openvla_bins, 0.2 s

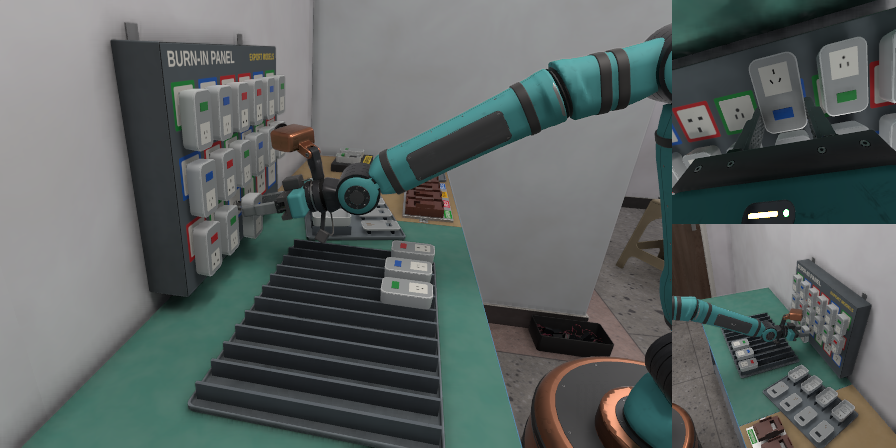R -169 -38 860, -96 14 24, -17 38 -91, 53. Camera 437, 4 -92 -39

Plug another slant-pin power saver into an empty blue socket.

120 128 129 128 128 128 111
